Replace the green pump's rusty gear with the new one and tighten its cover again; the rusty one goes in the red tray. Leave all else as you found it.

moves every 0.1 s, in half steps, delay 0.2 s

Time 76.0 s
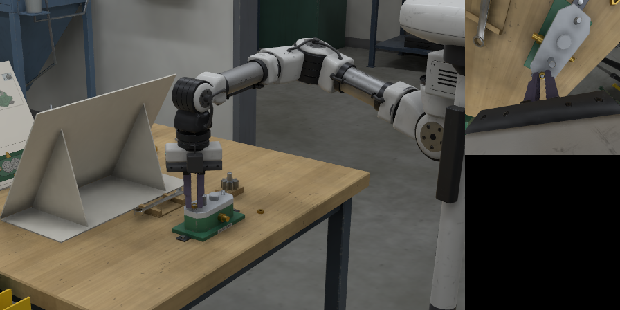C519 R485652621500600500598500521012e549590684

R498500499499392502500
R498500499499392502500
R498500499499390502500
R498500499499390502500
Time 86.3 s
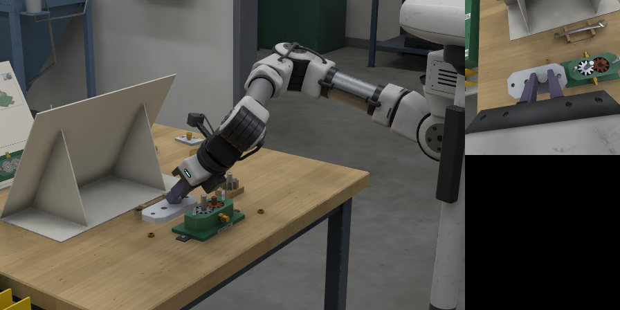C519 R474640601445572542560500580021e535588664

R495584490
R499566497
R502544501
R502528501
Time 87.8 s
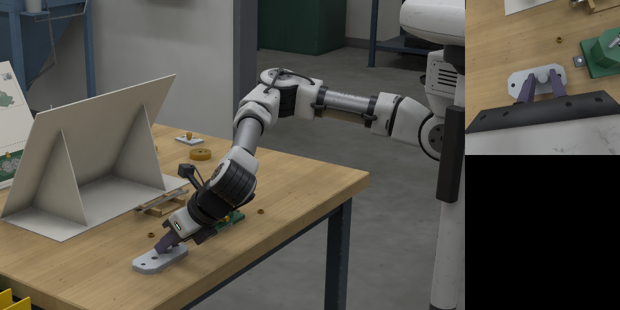C519 R471662595444572541560500580029e529600655

R500468500
R502436501
R505412508
R510408518499500497497
R524430545
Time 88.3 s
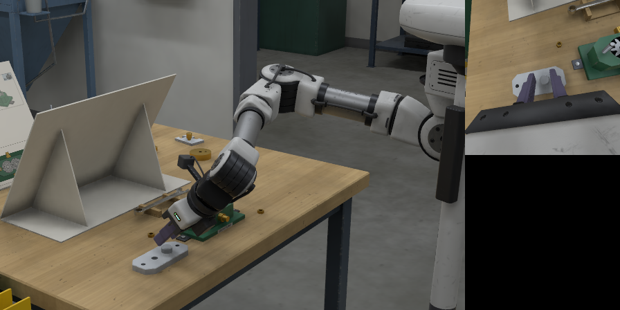C519 R471655595444572541560500580029e530597655

R537458574
R546482591
R548494594498500499500
R550498596
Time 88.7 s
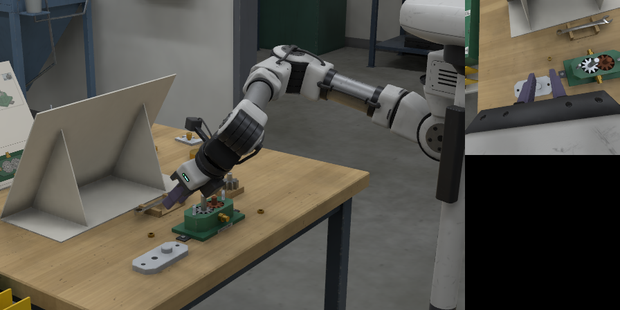C519 R476640603445573541559500580026e536589665

R550498596499502497500
R547500592
R543504584
R530514558
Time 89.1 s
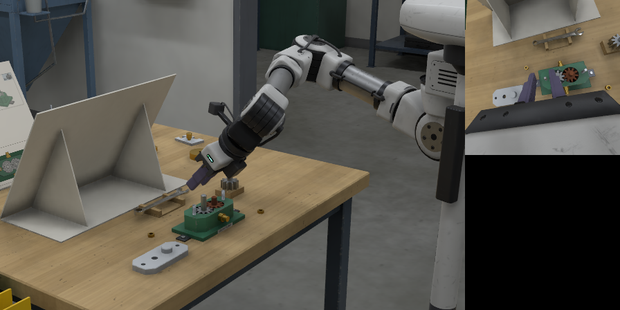C519 R487639623445573540559501580026e549587684

R514524527
R504528509
R501524503
R500514500
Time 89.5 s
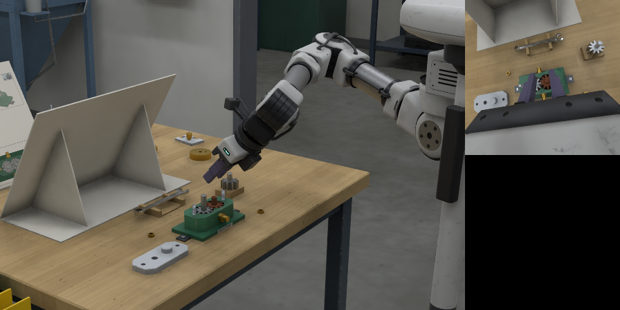C519 R493642635446574540560500580026e560589694

hold
hold
hold
R500514500
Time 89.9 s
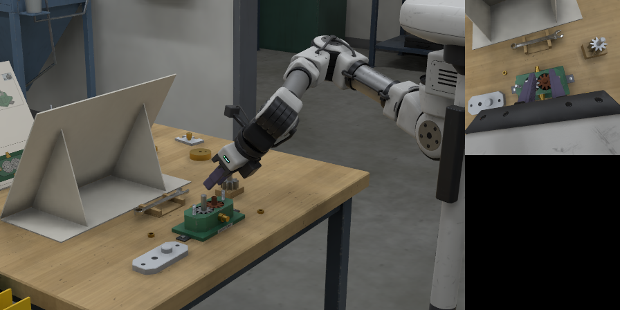C519 R493645636446574540560500580026e560590695

R498526499
R499532497498498499500
R498528499
R502526501
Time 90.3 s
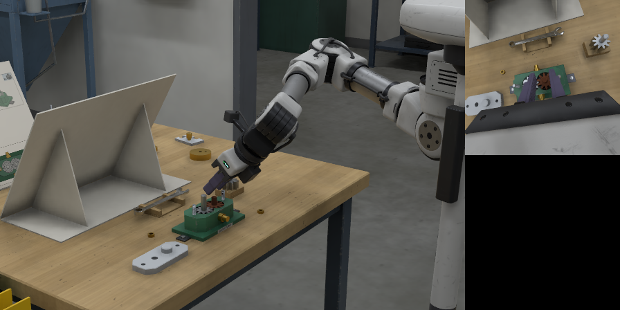C519 R493648636446574540560500580026e559591694

R500524500
R500514500
R500504500
hold
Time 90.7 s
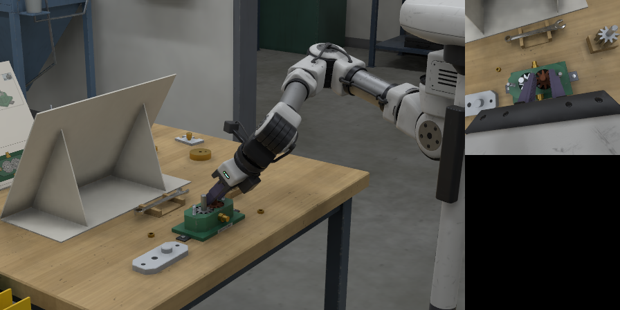C519 R493654635446574539559500581026e558594695

R500500500500500500474
hold
hold
hold
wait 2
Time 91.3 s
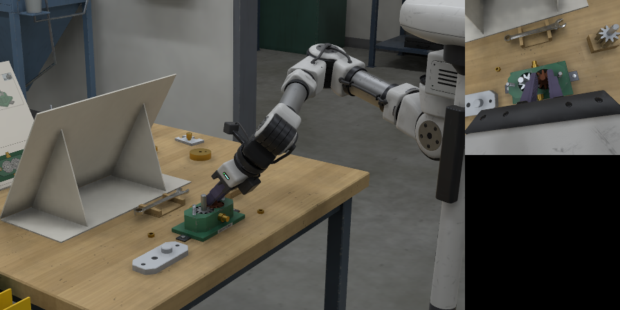C519 R493654635446574539559500581013e558595695

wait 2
R500486500
R500470500
R500462500
R500460500
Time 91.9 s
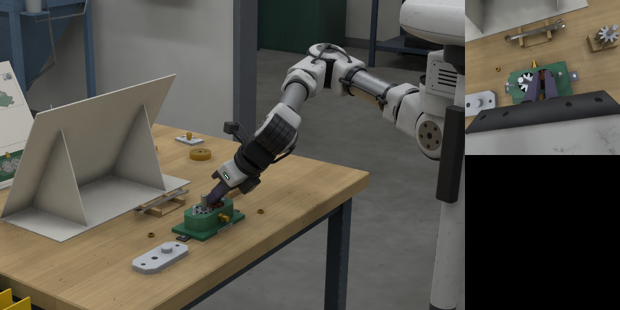C519 R493653636446574539559500581011e559594695

R500446500
R501432505
R508432528502500501500
R518442560
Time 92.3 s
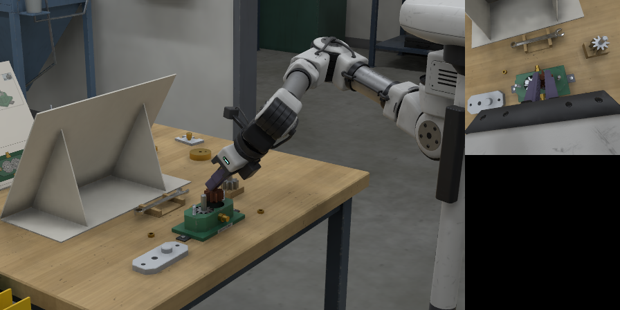C519 R493644636446574539559500581011e560590695

R524466587
R529486599502500501500
R530496605
R532498606501502503500
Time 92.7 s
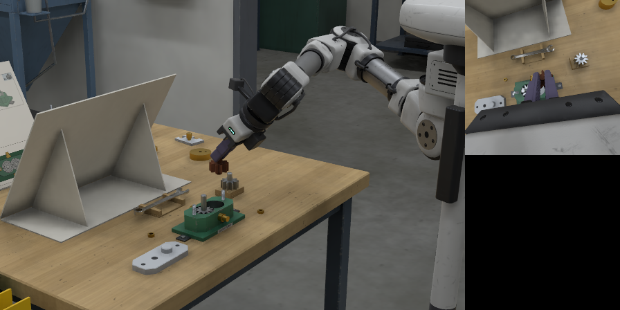C519 R497632646446574540559500581011e573586702

R531498607501502503500
R529496606
R529496606502500501500
R527496605503500502500
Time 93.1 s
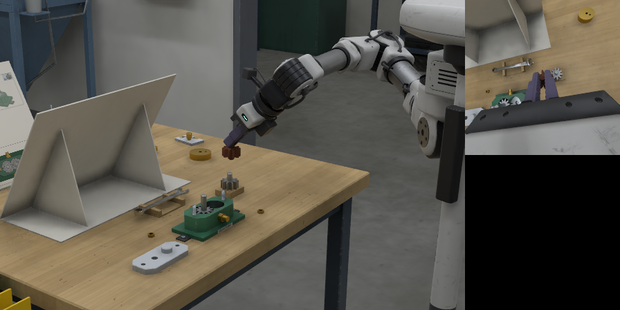C519 R504632669445573540560500580011e597590711

R519496607
R508496607
R491498607501500503500
R475498607e526512499
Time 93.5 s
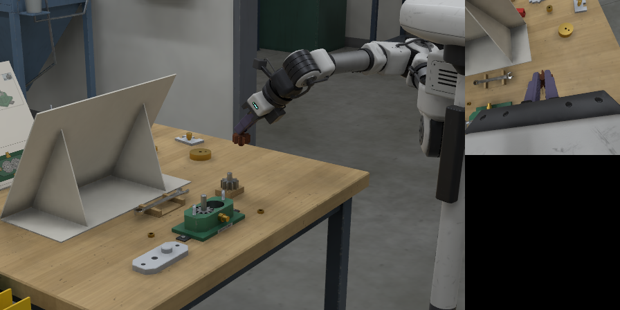C519 R509631691444572541560500580011e618596714

R458496601e495508501
R442496591502500501500e467508504
R427498582502500504500e450510505
R420498578
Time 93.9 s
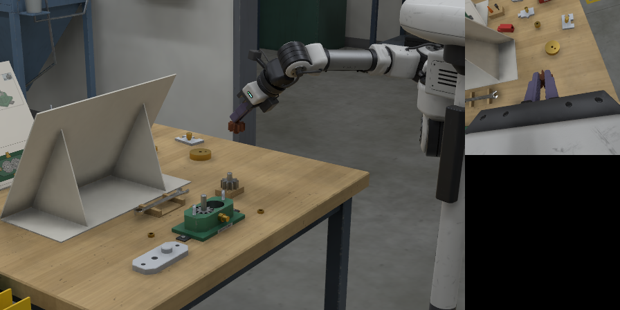C519 R505631714444572541560500580011e624599714

R416498573
R415496570
R414496569502500504500
R417498567
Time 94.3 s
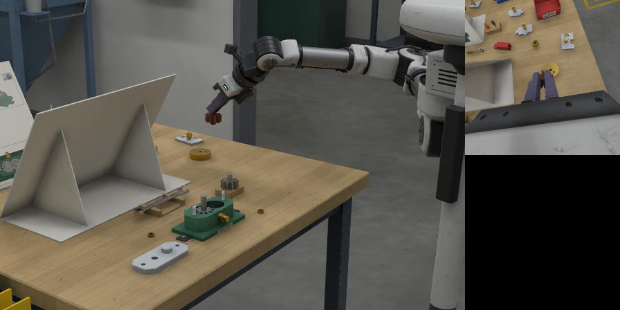C519 R490631731443571542559500580011e612601715

R428498557
R444496543
R468496523
hold
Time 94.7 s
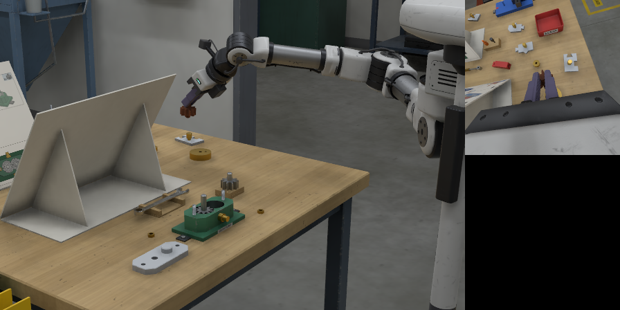C519 R474631746443570542559500580011e597603714

hold
hold
hold
hold
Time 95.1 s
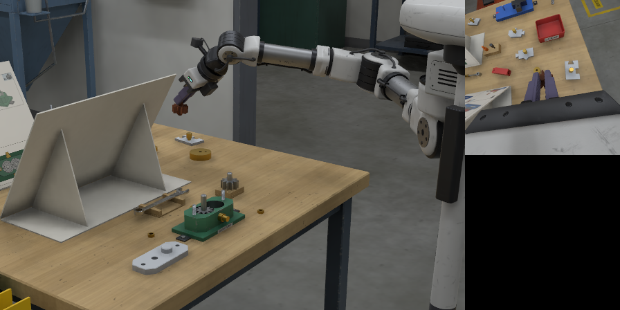C519 R470631749442570543559500580011e593603713

R498498499
R497498498
hold
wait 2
B503499500
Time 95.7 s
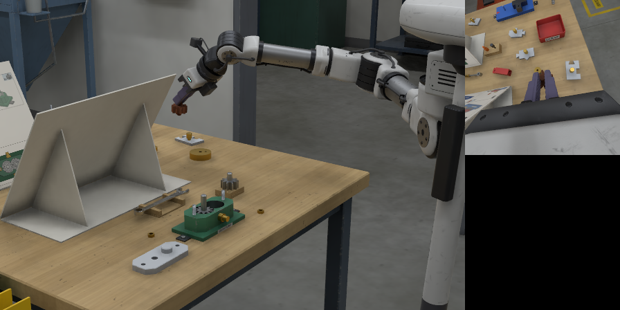C519 R469631748442570543559500580011e592603713

B514498500
B530497500
B546496500
B555494500
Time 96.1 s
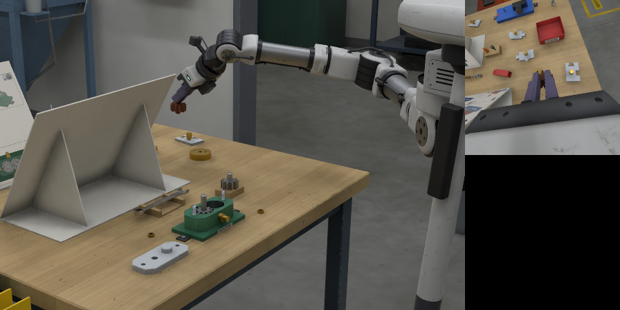C519 R468630751442569543559500580011e591603714

B558494500
B555494500
B547495500
R501498498 B534496500
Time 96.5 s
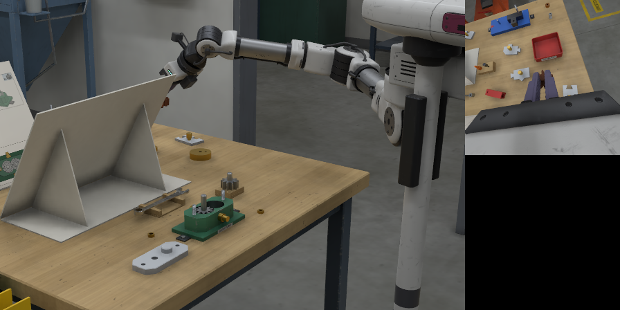C519 R454631770442570543559500580011e579603732

B518498500
hold
hold
hold
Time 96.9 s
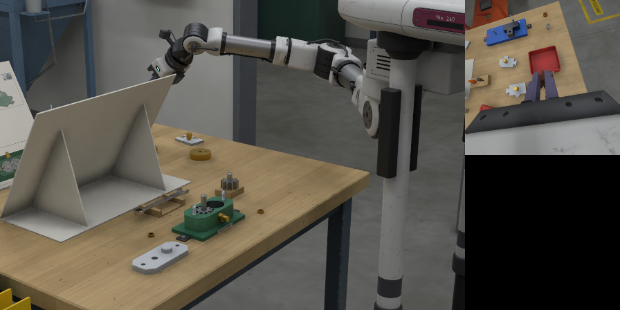C519 R447631781442570542559500580011e570603744

hold
hold
hold
R496498502
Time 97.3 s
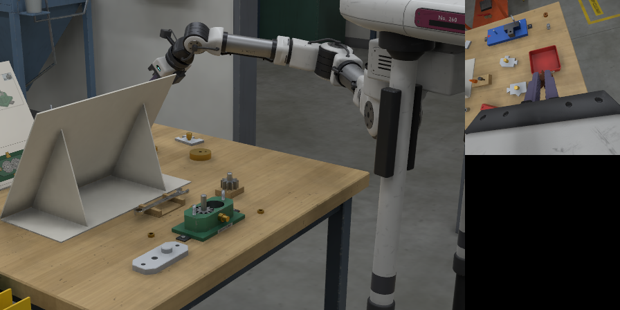C519 R447631780442570543559500580011e570603744

R474500517
R445500532
R425504543
R417512548
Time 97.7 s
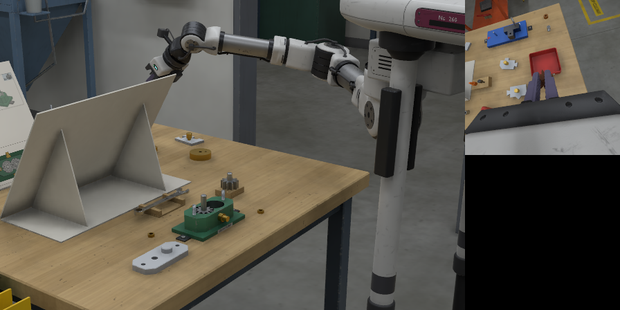C519 R444631782442570543559500580011e568603743

R437534539
R463552522
R487548511
R495532504
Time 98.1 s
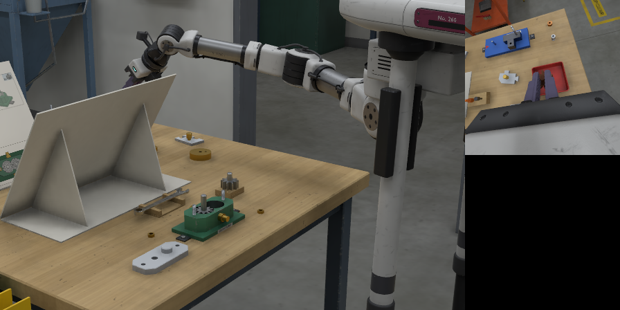C519 R430636791443570542559500580011e549605736

R500514500
hold
R500500500
hold
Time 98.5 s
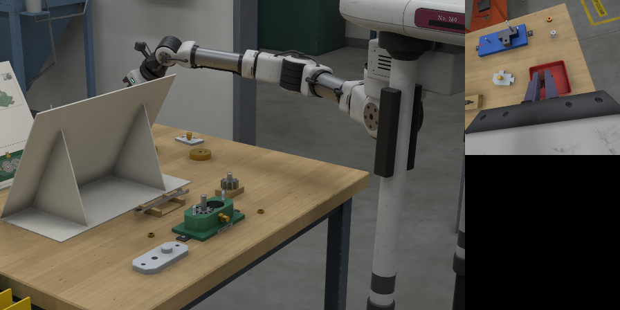C519 R429642792442570543559500581011e547609735

R499502502
R497518510
R493538519
R492550516
R495552509
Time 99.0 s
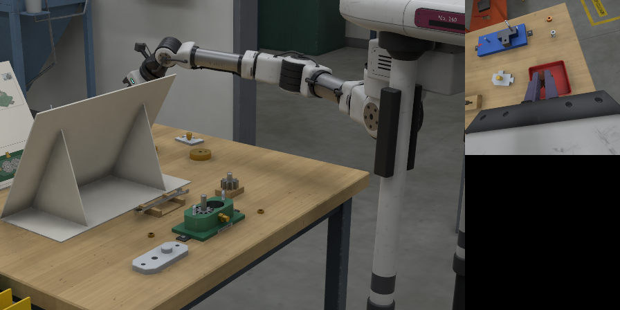C519 R428644793442570543559500581011e546610735

R500540504
R501526503
R500518500
R500514500
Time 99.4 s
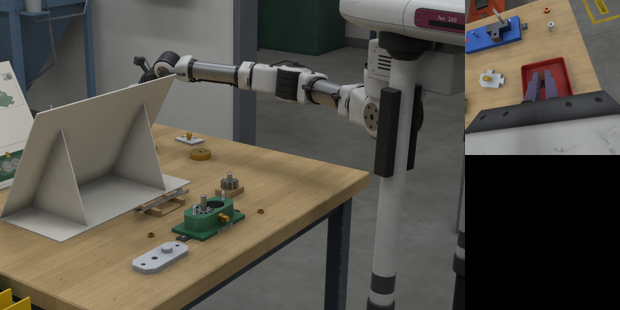C519 R427654795442570543559500581011e544615734

hold
hold
R500500500
hold
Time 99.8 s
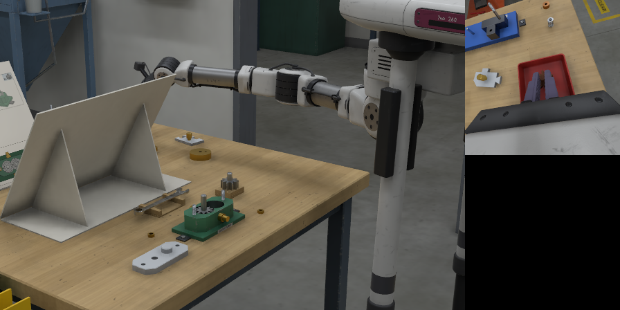C519 R427657795442570543559500581011e544616734

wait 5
R500502500499502502517
hold
R500502500500500500500
hold
hold
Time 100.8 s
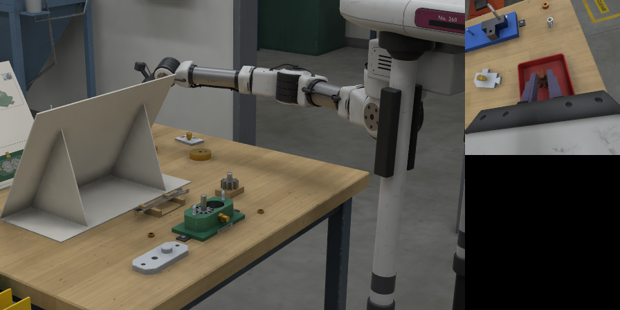C519 R427657795442569543560500580026e544617734

hold
R500482500
R502448501
R504416500500502500500
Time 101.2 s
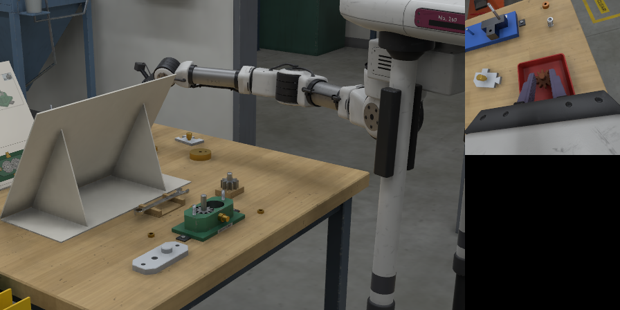C519 R427657795442570543560500580028e544617734

R507398500500504500500
R526404499500506500517
R559426498500506500500
R591456501500506500500
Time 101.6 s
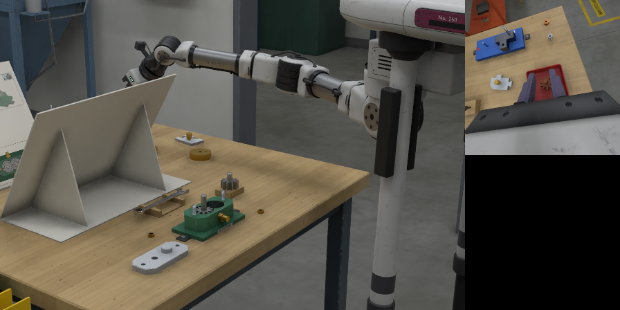C519 R428639795443569544561500579028e544609734

R607484501500506500500
R612500500500506500500
R615506499498506499500
R614504497498504499500
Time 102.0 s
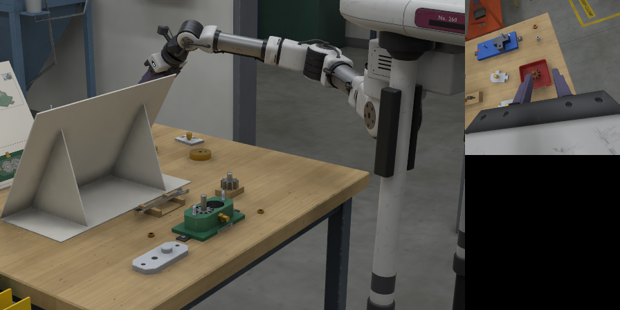C519 R447631795445569547565500576045e563603742

R613504498498504499500
R613504498498506499500
R615504499498506499500
R615504499498504499500
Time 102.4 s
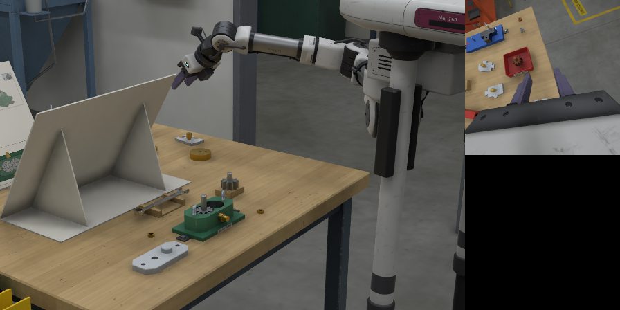C519 R471631794447569549568500574045e587603747

R613504498498504499500
R613504498500506500500
R612504500500506500500
R599504499
